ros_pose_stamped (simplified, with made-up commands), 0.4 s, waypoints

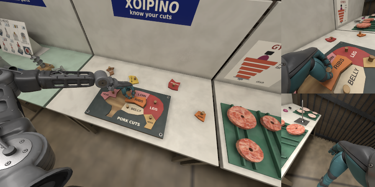R 360 -388 247, 15 12 -98, 21 -97 -9, 96, tips 15 -12 123, 21 106 124, 4 106 125, -13 107 122. L 451 363 65, -1 -40 -92, -100 7 -2, 9, tips 15 -33 124, 24 -57 125, 7 -58 125, -10 -42 56. Base. Head 43 55. Camera 213 50 645, 42 40 -82, 69 -73 0
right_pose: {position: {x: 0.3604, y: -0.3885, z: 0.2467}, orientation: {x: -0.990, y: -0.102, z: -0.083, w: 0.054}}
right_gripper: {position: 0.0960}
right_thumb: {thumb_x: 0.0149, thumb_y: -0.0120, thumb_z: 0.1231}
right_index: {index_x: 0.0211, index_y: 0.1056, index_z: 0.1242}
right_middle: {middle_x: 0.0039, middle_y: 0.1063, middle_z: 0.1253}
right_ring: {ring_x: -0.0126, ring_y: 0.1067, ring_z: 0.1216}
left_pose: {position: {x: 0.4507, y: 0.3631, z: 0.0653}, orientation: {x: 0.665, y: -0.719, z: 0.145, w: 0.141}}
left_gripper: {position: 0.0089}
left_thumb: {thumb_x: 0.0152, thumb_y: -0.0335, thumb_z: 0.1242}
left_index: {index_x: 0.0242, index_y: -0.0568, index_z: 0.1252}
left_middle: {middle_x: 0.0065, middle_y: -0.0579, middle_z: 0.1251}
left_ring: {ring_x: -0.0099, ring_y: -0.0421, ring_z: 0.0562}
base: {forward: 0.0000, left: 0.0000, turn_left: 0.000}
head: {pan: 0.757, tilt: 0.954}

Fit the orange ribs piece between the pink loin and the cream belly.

right_pose: {position: {x: 0.3604, y: -0.3883, z: 0.2467}, orientation: {x: -0.990, y: -0.102, z: -0.083, w: 0.055}}
left_pose: {position: {x: 0.4514, y: 0.3622, z: 0.0619}, orientation: {x: 0.665, y: -0.718, z: 0.145, w: 0.141}}
left_gripper: {position: 0.0000}
left_thumb: {thumb_x: 0.0161, thumb_y: -0.0451, thumb_z: 0.1198}
left_index: {index_x: 0.0227, index_y: -0.0503, index_z: 0.1229}
left_middle: {middle_x: 0.0059, middle_y: -0.0518, middle_z: 0.1219}
left_ring: {ring_x: -0.0099, ring_y: -0.0421, ring_z: 0.0561}
base: {forward: 0.0001, left: -0.0001, turn_left: 0.000}
